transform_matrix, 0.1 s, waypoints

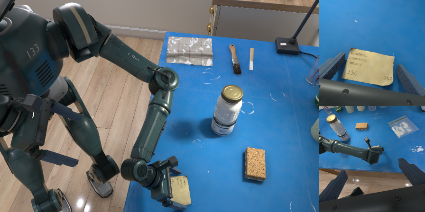R 414 32 1122, 36 62 -70, 87 -50 0, 110. L 543 259 776, 34 56 -75, 86 -52 0, 110. Camera 811 -20 1668, -51 37 -77, 59 81 0
right matrix: 0.354 0.865 0.356 0.414 0.608 -0.502 0.615 0.032 0.711 -0.001 -0.704 1.122; gripper: 0.110
left matrix: 0.390 0.856 0.339 0.543 0.646 -0.516 0.562 0.259 0.656 0.000 -0.755 0.776; gripper: 0.110

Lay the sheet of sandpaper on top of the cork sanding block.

right matrix: 0.355 0.865 0.354 0.416 0.609 -0.502 0.615 0.033 0.709 -0.003 -0.705 1.122
left matrix: 0.395 0.857 0.331 0.543 0.658 -0.516 0.549 0.260 0.641 0.001 -0.767 0.765
